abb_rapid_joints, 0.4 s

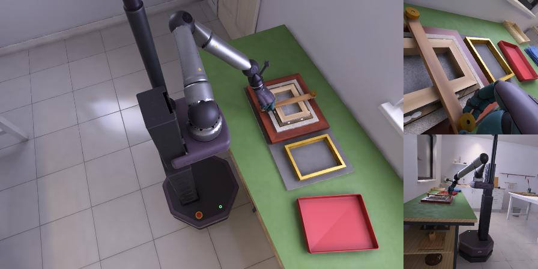R joints -83 68 -61 121 43 29 64, 412 92 918, -1 1 -100, 47 -88 -1, 22, tips 15 28 124, 24 65 125, 6 64 125, -10 41 57, -22 41 52. Torso joints 783. Base. Camera -82 -456 1989, 12 43 -90, 94 -35 -4
MoveAbsJ [-83.2,68.2,-61.1,120.6,43.1,29.4,63.8], vmax, fine, tool0;
g_MoveTo 21.6;
Set_thumb [15.3,28.0,124.5];
Set_index [23.9,65.3,125.3];
Set_middle [5.9,64.0,125.2];
Set_ring [-9.7,41.0,57.3];
Set_little [-21.6,40.7,51.7];
Set_torso [783.0];
Set_base [0.0,0.0,0.0];

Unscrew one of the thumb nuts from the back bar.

MoveAbsJ [-53.6,44.0,-32.3,134.9,12.6,-20.8,34.4], vmax, fine, tool0;
g_MoveTo 6.5;
Set_thumb [17.3,47.3,118.8];
Set_index [22.8,56.1,122.8];
Set_middle [5.5,55.7,121.9];
Set_ring [-10.3,42.6,55.8];
Set_little [-21.6,41.8,50.6];
Set_base [0.1,0.0,0.0];
